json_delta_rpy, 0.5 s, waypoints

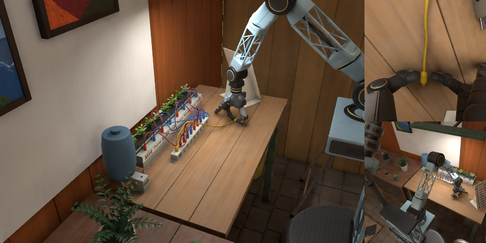R 644 -125 806, -1 -3 -100, 87 -49 0, 23, tips 0 -24 158, 30 125 157, 0 22 160, -30 124 157. Base. Camera 168 1403 1750, 40 -76 -51, -90 -44 -3

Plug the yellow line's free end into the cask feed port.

{"arm": {"position": {"x": 0.1, "y": 0.3, "z": -3.8}, "rotation": {"roll": 0.0, "pitch": -0.1, "yaw": 0.0}, "grip": 0.10, "thumb": {"thumb_x": 0.0, "thumb_y": 5.1, "thumb_z": -0.2}, "middle": {"middle_x": 0.0, "middle_y": -4.3, "middle_z": -0.4}, "ring": {"ring_x": 0.0, "ring_y": 0.0, "ring_z": 0.1}}}
